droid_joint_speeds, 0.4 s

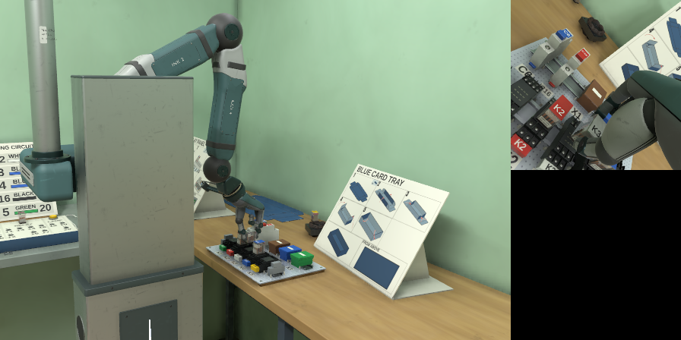R joints 93 53 136 -47 -5, 55 -390 87, -5 -1 -100, 2 -100 1, 12, tips 18 27 124, 15 64 125, 6 45 62. Torso joints 792. Base. Camera -1173 374 556, 83 -52 -19, -53 -85 2

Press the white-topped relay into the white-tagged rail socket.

[-0.02, 0.08, -0.07, 0.02, -0.14, 1.00, -0.003, 0.000, 0.000, 0.000, 0.000, 0.000, 0.000, 0.000, 0.000, 0.000, 0.000, 0.000, 0.000]
